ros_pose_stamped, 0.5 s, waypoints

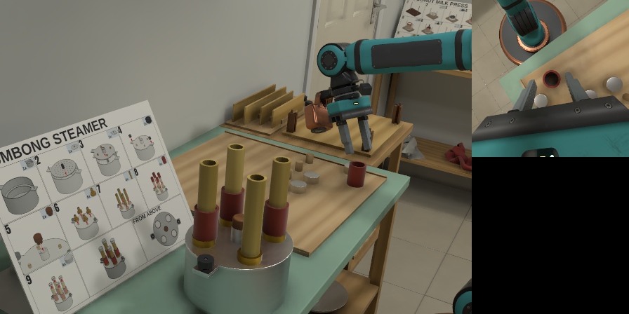R 449 -33 927, -44 18 -88, 36 93 1, 57. Camera -23 1442 1514, 45 -81 -39, -86 -51 7
pose: {position: {x: 0.4488, y: -0.0333, z: 0.9269}, orientation: {x: -0.176, y: -0.953, z: -0.049, w: 0.241}}
gripper: {position: 0.0571}

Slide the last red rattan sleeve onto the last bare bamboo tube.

pose: {position: {x: 0.4498, y: -0.0342, z: 0.8778}, orientation: {x: -0.176, y: -0.954, z: -0.044, w: 0.238}}
